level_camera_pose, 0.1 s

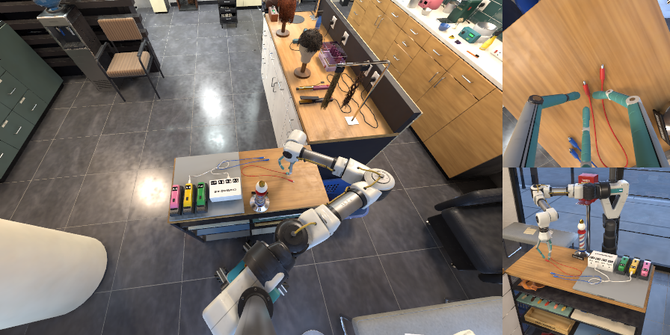R 215 979 542, 0 100 0, -83 0 -56, 29, tips 0 -21 199, 18 11 200, -18 10 200. Base. Head -42 60. Camera 1026, 0 87 50, 100 0 0
R554745386500600500417500444029t500500500i500500500m500500500 B500500500 E500500

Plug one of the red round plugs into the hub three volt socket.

R554751386500600500416500445030
